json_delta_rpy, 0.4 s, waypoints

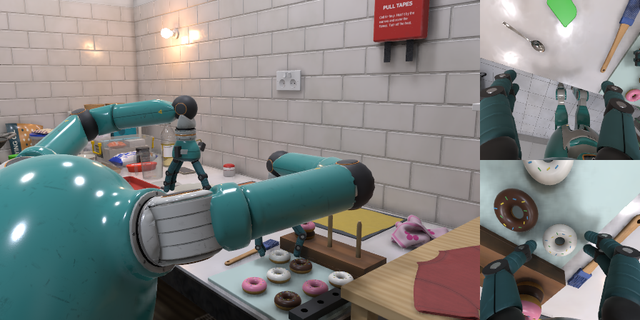R 557 -141 799, 0 2 -100, -41 91 1, 74, tips 0 -46 145, 12 45 146, -12 45 146. L 509 134 940, 0 0 -100, 0 -100 0, 126, tips 0 75 145, 12 -74 147, -12 -74 147. Base. Camera -360 -654 1246, 81 56 -19, 57 -82 -2

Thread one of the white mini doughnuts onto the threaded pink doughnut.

{"right": {"position": {"x": 0.4, "y": 0.1, "z": -9.8}, "rotation": {"roll": 0.0, "pitch": -0.1, "yaw": 0.1}, "grip": 0.59, "thumb": {"thumb_x": 0.0, "thumb_y": 0.6, "thumb_z": 0.0}, "index": {"index_x": 0.0, "index_y": 0.4, "index_z": 0.0}, "middle": {"middle_x": 0.0, "middle_y": 0.4, "middle_z": 0.0}}, "left": {"position": {"x": 0.1, "y": -0.1, "z": 0.5}}, "base": {"forward": 0.1, "left": 0.0, "turn_left": 0.0}}
